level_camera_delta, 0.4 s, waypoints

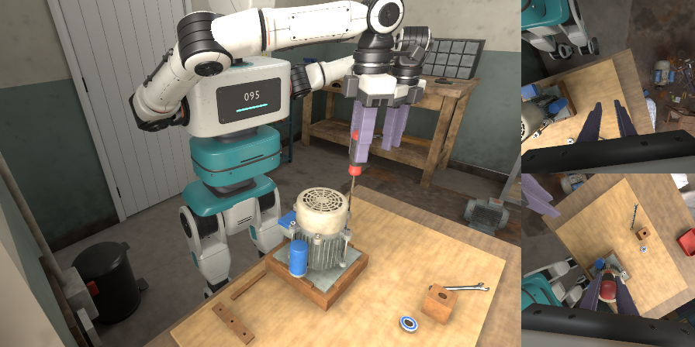R 202 268 561, 0 100 0, 3 0 -100, 29. L 352 327 738, 0 100 0, 83 0 56, 30. Base. Camera 597, -1 49 87, 100 2 0

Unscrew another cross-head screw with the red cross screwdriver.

R500501499500402500472 L499499499500500500500 B500500500
